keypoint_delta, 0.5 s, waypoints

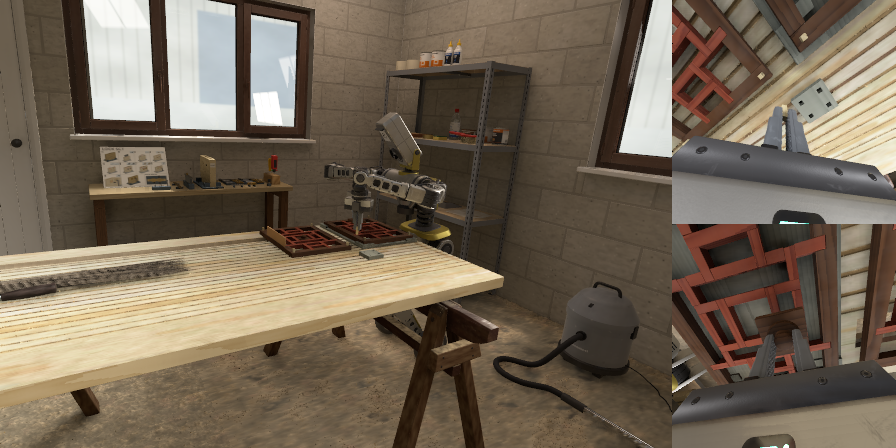R 130 469 1966, 0 100 0, -86 0 -51, 24. L 115 447 1678, 1 100 0, 93 -1 -36, 7. Base. Camera 1312, 1 25 97, 100 -6 0

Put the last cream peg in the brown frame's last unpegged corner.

R551517509481500488523500512 L468500513489500497507500502 B500500500
